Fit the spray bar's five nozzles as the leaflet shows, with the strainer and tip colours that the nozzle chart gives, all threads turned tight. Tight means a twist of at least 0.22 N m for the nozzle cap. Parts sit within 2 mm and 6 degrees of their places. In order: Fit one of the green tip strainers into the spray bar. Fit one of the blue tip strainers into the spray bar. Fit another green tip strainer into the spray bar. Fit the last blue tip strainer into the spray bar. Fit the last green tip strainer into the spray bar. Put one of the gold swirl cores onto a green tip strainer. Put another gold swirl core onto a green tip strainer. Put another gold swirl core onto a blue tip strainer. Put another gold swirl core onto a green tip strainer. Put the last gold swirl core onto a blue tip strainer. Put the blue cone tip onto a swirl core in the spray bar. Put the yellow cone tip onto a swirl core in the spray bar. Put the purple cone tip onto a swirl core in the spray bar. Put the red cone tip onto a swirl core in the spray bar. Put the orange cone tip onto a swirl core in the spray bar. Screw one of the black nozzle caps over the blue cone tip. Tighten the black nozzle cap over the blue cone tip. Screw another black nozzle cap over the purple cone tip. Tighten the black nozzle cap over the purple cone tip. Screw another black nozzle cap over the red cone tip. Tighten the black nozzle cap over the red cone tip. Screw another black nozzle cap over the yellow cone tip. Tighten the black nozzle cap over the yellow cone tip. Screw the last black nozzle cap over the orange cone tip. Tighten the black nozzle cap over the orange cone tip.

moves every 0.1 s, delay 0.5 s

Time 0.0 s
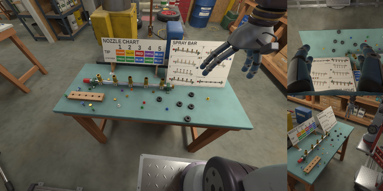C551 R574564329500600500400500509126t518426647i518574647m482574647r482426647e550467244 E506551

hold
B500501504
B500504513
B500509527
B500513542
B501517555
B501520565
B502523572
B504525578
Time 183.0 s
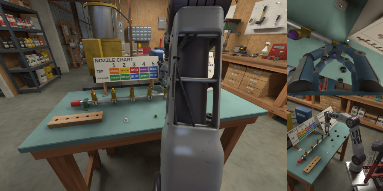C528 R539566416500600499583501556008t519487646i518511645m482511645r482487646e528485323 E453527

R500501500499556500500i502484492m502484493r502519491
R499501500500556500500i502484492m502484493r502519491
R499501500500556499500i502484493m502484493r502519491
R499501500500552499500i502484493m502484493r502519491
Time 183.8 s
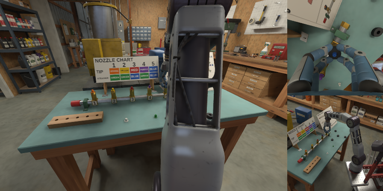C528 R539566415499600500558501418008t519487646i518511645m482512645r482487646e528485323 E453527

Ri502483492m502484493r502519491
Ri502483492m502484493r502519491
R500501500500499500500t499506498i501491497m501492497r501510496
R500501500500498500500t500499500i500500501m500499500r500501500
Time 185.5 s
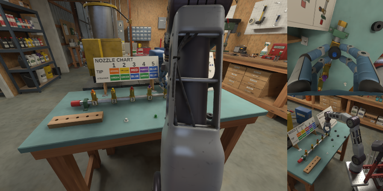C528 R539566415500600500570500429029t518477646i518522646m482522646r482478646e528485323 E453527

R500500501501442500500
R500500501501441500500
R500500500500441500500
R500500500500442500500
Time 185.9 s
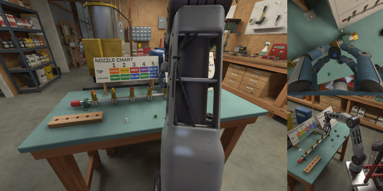C528 R539566415499600500600501502027t518479647i518522647m482522647r482478647e528485323 E453527

R499500500500442500500
R499500500500442500500
R500500500500442500500
R500500501500442501500
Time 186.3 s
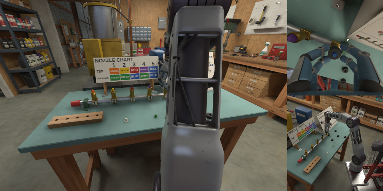C528 R539566416500600500567500574027t518478647i518521647m482522647r482478647e528485323 E453527

R500500500500442501500
R500500500500442500500
R500500500501442500500
R499501500500442500500
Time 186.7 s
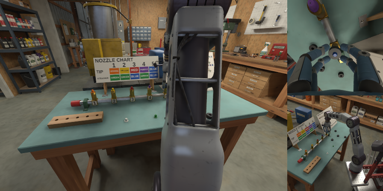C528 R539566416500600500493500600027t518478647i518521647m482522647r482478647e528485323 E453527

R500500500500442500500
R500500500500442500500
R500500500500442501500
R500500500500442501500
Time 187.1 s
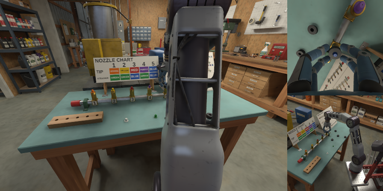C528 R539566416500600500424500564027t518478647i518521647m482522647r482478647e528485323 E453527

R500500500500441500500
R500500499501441500500
R500500500501442500500
R501500500500454500500
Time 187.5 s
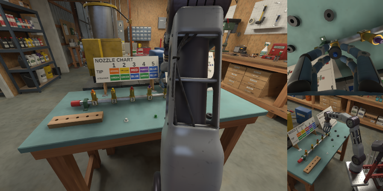C528 R539566416500600500401500490027t518478647i518521647m482522647r482478647e528485323 E453527

R500500500500475500500
hold
hold
hold
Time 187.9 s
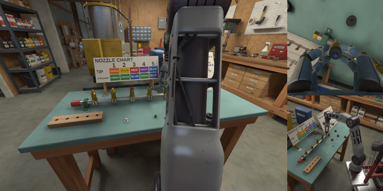C528 R538566416500600500432500427027t518478647i518521647m482522647r482478647e528485323 E453527

R500500500500502500500t500502500i500498500m500498500r500502500
R500500500500503500500t500505500i500495500m500495500r500506500
R500500500500503500500t500505500i500495500m500495500
R500500500500503500500t500505500i500495500m500495500r500506500
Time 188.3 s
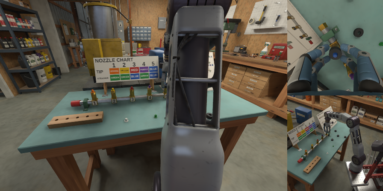C528 R539566416500600500468500405027t518478647i518521647m482522647r482478647e528485323 E453527

R500500500500503500500i500498500r500502500
R500500500500504500500t500505499i500494498m500493498r500507498
R500500500500510500500t500508497i500488495m500487495r500513495
R500500500500520500500t500507497i500489496m500489496r500511496
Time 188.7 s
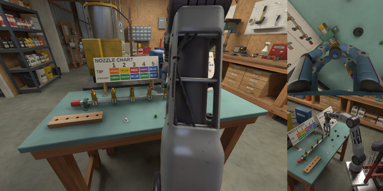C528 R539566416500600500465500406020t518482647i518518647m482518647r482482647e528485323 E453527

R500500500500536500500t500507496i500490496m500488495r500511495
R500500500500549500500i500490496m500488495r500511495
R500500500499556500500
R500499500499557500500t500507497i500488495m500487494r500513494
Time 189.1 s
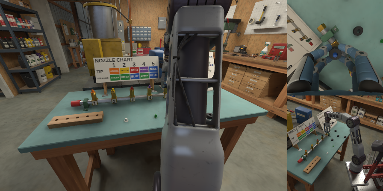C528 R539566416500600500458500409012t519486646i518514646m482515646r482487646e528485323 E453527

R500499501499558500500t499509496i500486494m500485493r500515493
R501499500500558499500t499510496i500484493m500483492r500517492
R501499500500558499500
R500499500500558500500m500484493
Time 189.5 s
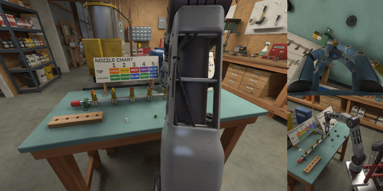C528 R539566415500600500414500450008t519488645i518512645m482513646r482488646e528485323 E453527

R500499501500558500500
R500499501500558500500
R500499501500558500500
R501499500500558500500
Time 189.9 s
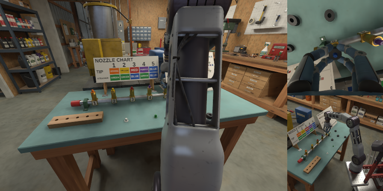C528 R539566415500600500404500527007t519489645i518512645m482512645r482489645e528485323 E453527

R501499500500558500500
R501499500500558500500
R500499500499558500500
R500499500499558500500
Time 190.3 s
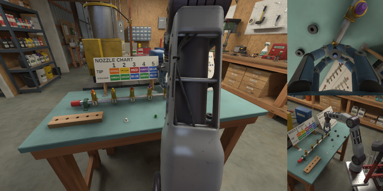C528 R539567416500600500452500588007t519489645i518511645m482512645r482488645e528485323 E453527

R500499500500558499500
R501499500500558499500
R501499500500558500500
R501499500500558500500
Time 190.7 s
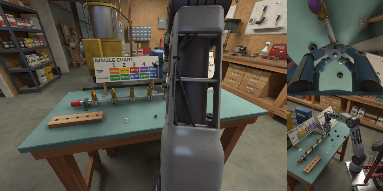C528 R539567416500600500521500598007t519489645i518511645m482512645r482488645e528485323 E453527

R500499500500558500500
R500499500499558500500
R500499500499558500500
R500499500499558499500
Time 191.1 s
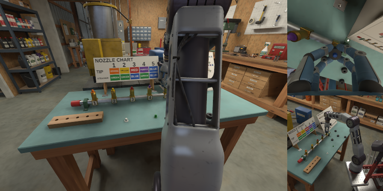C528 R539567416500600500585500553006t519489645i518511645m482512645r482488645e528485323 E453527

R500499500500558499500
R500499501500558500500
R500499501500558500500
R500499501500554500500
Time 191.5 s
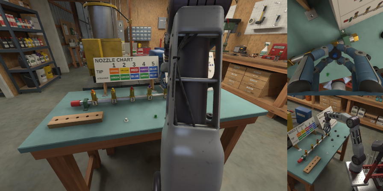C528 R539567415499600500594500466006t519489645i518511645m482512645r482488645e528485323 E453527

R500499500500536500500
hold
hold
hold
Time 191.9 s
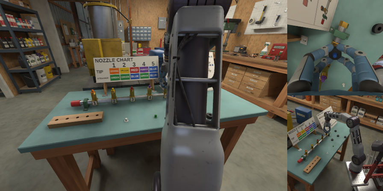C528 R539567416500600500550500414006t519489645i518511645m482512645r482488645e528485323 E453527

hold
hold
R500498501
hold
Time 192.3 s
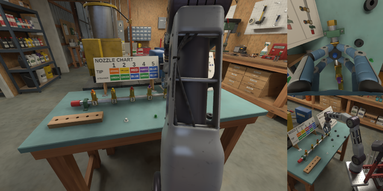C528 R539567415500600500511500401006t519489645i518511645m482512645r482488645e528485323 E453527

hold
R500498500500499500500i500485493r500516493
R500498500500498500500t499504498i500491496m500490496r500510496
R500498500500497500500t499496500i500502499m500501499r500499499
R500498500500496500500t499490502i500509501m500508501r500491501
R500498500500490500500t499490502i500510502m500509502r500490501
R500499500500482500500t500490502i500510502m500509502r500490501
R500500500500466500500t500496501i500505501m500505501r500495501
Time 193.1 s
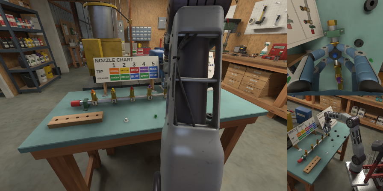C528 R539567415500600500512500401006t519489645i518511645m482512645r482488645e528485323 E453527

R500501500500452500500t500499500i500501500m500502500r500499500
R500500500500444500500t500501500m500500499r500501500
R500500500500442501500
R500500500500442501500t500501500m500499500
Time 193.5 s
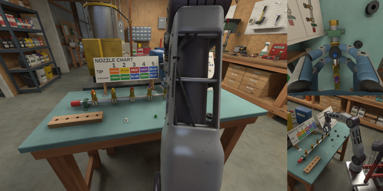C528 R539566416500600500522500402024t518480647i518519646m482519646r482480646e528485323 E453527

R501501500501442501500
R500500500501442500500
R500500500501442500500
R500500500500442500500
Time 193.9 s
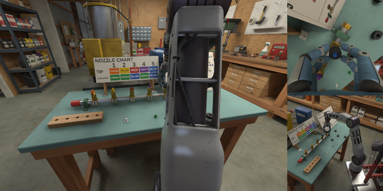C528 R538566416500600500583500444029t518478647i518522647m482522646r482478647e528485323 E453527

R500500500500442500500
R500500500500442500500
R500500500500442500500
R500500500500442500500
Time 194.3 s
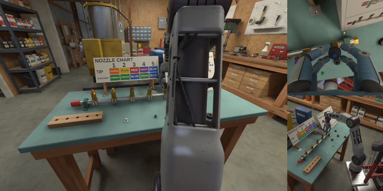C528 R538566416500600500598500521028t518478647i518522647m482521647r482478647e528485323 E453527

R500500500500442501500
R500500500500442501500
R501500500500442500500
R500500500501441500500
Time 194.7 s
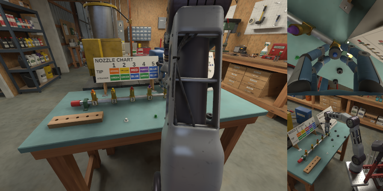C528 R539566416500600500552500585028t518478647i518522647m482521647r482478647e528485323 E453527

R500500500500441500500
R500500500500442500500
R500500500500442500500
R500500500500442501500
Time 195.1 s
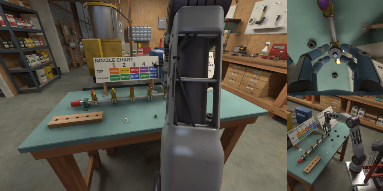C528 R539566416500600500475500597028t518478647i518522647m482521647r482478647e528485323 E453527

R500500500500442501500
R500500500500442500500
R500499500501442500500
R500500500501442500500
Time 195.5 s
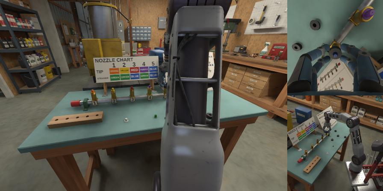C528 R539566416500600500418500557028t518478647i518522647m482521647r482478647e528485323 E453527

R500500500500442500500
R500500500500442500500
R500500500500445500500
R500500500500464500500
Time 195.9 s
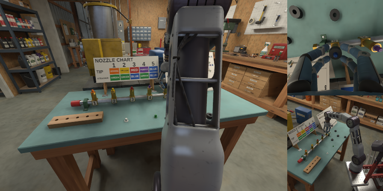C528 R539566416500600500402500480028t518478647i518522647m482521647r482478647e528485323 E453527

R499500500500485500500
hold
R500500500
hold
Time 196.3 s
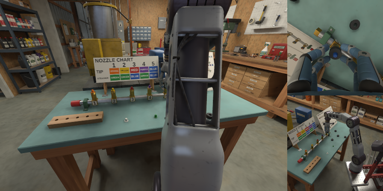C528 R539566416500600500446500416028t518478647i518522647m482521647r482478647e528485323 E453527

hold
hold
R500501500
hold
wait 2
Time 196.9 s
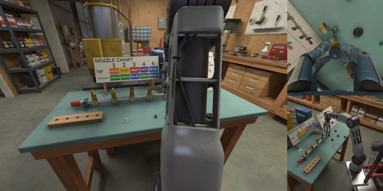C528 R539566416500600500466500406028t518478647i518522647m482521647r482478647e528485323 E453527

R500500500500501500500t500504500i500496500m500496500r500504500
R500500500500502500500t500506500i500495500m500495500r500505500
R500500500500503500500t500506500i500495500m500495500r500505500
R500500500500503500500t500506500i500495500m500495500r500505500
R500500500500503500500t500502499i500498499m500498499r500502499
R500500500500504500500t500506498i500491497m500491497r500509497
R500500500500511500500t500511495i500485494m500484493r500515494
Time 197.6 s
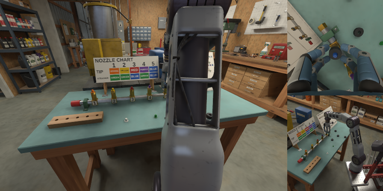C528 R539567416500600500465500406024t518480647i518521647m482520647r482480647e528485323 E453527

R500500500500520500500t500514494i500482492m500480491r500518492
R500499500500535500500t500510495i500486494m500485493r500514494
R500499500500548500500t500508497i500489496m500488496r500511496
R500499500500556500500
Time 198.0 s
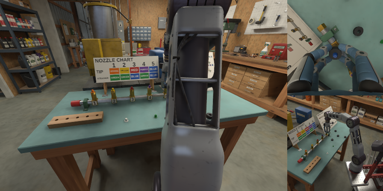C528 R539567416500600500462500408015t518485647i518516647m482516647r482484647e528485323 E453527

R500499500500558500500i500488495m500487495r500512495
R500499500499558500500t499509496i500486494m500485494r500514494
R500499500499558500500t499510496i500485494
R500499500499558499500r500515494
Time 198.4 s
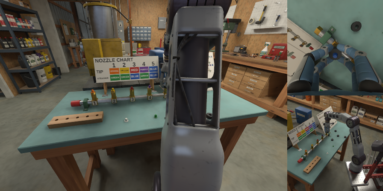C528 R539567416500600500432500427008t519489645i518512645m482513645r482488645e528485323 E453527

R500499500500558499500t500509496i500487494m500486494r500513494
R500499500500557500500t500508497i500488495m500487495r500512495
R501499500500557500500i500490496m500489496r500511496
R501499500500558500500t499507497m500490496r500510496
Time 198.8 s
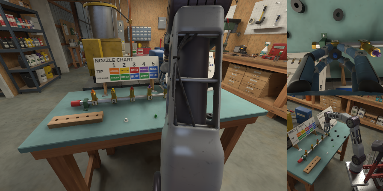C528 R539567415500600500401500488008t519488646i518512645m482512646r482488645e528485323 E453527

R500499500500558500500t499506498i500491497r500509497
R500499500500558500500t499505498i500492497m500491497r500508497
R500500500499558500500i500493497m500492497r500507497
R501500500499558500500t499504498i500494498m500494498r500506498
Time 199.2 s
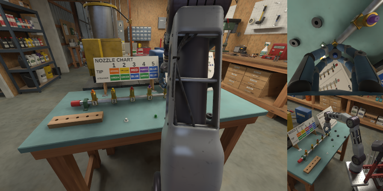C528 R538567416500600500422500563007t519489646i518512645m482512646r482488645e528485323 E453527

R501500500499558500500i500495498r500505498
R500500500500558500500i500496498m500495498
R500500500500558499500
R500500500500558499500t500506498i500494498m500493497r500508497
